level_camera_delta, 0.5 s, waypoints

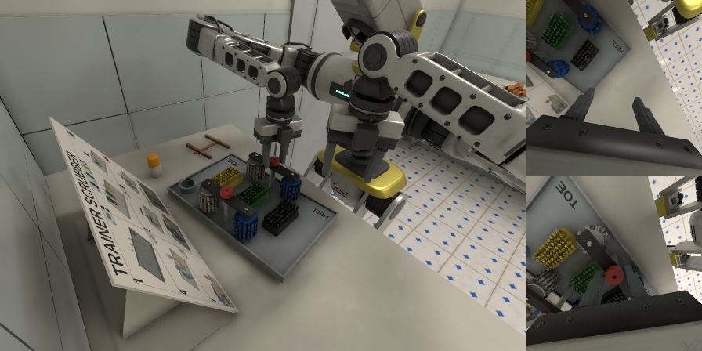R 59 398 579, 0 100 0, 91 0 43, 38. L 181 289 396, 0 100 0, 99 0 -17, 68. Base. Camera 511, 4 61 79, 100 -7 0

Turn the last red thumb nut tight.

R500501500500554500462 L500500500500499500500 B499500500
